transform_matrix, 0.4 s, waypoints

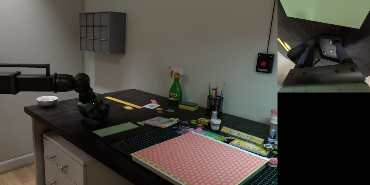R 651 -353 36, 42 8 -90, -89 -16 -43, 66. Base. Camera 43 -1263 408, 67 71 -23, 73 -68 4
matrix: 0.177 -0.888 0.424 0.651 -0.984 -0.160 0.076 -0.353 0.000 -0.431 -0.902 0.036; gripper: 0.066
base: 0.000 0.000 0.000

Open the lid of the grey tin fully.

matrix: 0.177 -0.888 0.425 0.650 -0.984 -0.161 0.073 -0.353 0.004 -0.431 -0.903 0.036; gripper: 0.052
